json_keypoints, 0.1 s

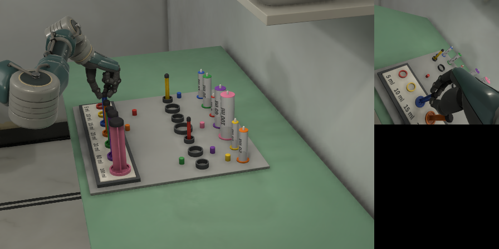R 417 23 116, 0 2 -100, 80 60 1, 8, tips 15 34 124, 24 57 125, 6 58 125, -10 43 56, -22 42 51. Camera 590 -1510 805, 3 89 -46, 100 -4 -2
{"arm": {"points": [417.5, 21.0, 235.7, 406.1, 14.6, 115.6, 428.7, 31.6, 115.8], "thumb": [15.4, 34.3, 124.2], "index": [24.2, 56.9, 124.8], "middle": [6.1, 58.1, 125.1], "ring": [-10.0, 43.3, 55.6], "little": [-22.0, 42.4, 50.6]}}

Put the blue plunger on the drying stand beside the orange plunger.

{"arm": {"points": [417.1, 21.7, 234.1, 405.1, 14.9, 114.0, 428.7, 32.6, 114.2], "thumb": [15.4, 33.3, 124.2], "index": [24.2, 58.0, 124.8], "middle": [6.1, 59.2, 125.1], "ring": [-10.3, 42.7, 55.7], "little": [-21.5, 41.9, 51.1]}}
